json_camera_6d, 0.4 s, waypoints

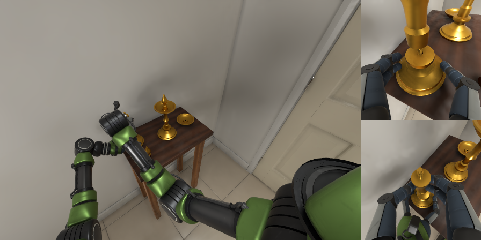R -268 5 750, 13 1 99, 99 11 -13, 13, tips 0 -15 145, 12 15 147, -12 16 146. L -270 113 841, 41 -19 89, 85 42 -30, 79, tips 0 49 146, 12 -47 147, -12 -48 147. Base. Camera 1478, 0 -74 -67
{"right": {"position": [-0.268, 0.005, 0.750], "rotation": [0.106, -0.994, -0.006, 0.986, 0.106, -0.128], "gripper": 0.013, "thumb": [0.000, -0.015, 0.145], "index": [0.012, 0.015, 0.147], "middle": [-0.012, 0.016, 0.146]}, "left": {"position": [-0.270, 0.113, 0.841], "rotation": [0.322, -0.886, -0.332, 0.854, 0.424, -0.302], "gripper": 0.079, "thumb": [0.000, 0.049, 0.146], "index": [0.012, -0.047, 0.147], "middle": [-0.012, -0.048, 0.147]}, "base": [0.000, 0.000, 0.000]}

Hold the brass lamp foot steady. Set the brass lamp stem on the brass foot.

{"right": {"position": [-0.269, 0.008, 0.751], "rotation": [0.105, -0.994, 0.022, 0.986, 0.101, -0.131], "gripper": 0.000, "thumb": [0.000, 0.004, 0.137], "index": [0.012, -0.002, 0.140], "middle": [-0.012, 0.001, 0.140]}, "left": {"position": [-0.270, 0.116, 0.844], "rotation": [0.325, -0.887, -0.326, 0.855, 0.424, -0.300], "gripper": 0.077, "thumb": [0.000, 0.047, 0.146], "index": [0.012, -0.047, 0.147], "middle": [-0.012, -0.047, 0.147]}, "base": [0.000, 0.000, 0.000]}
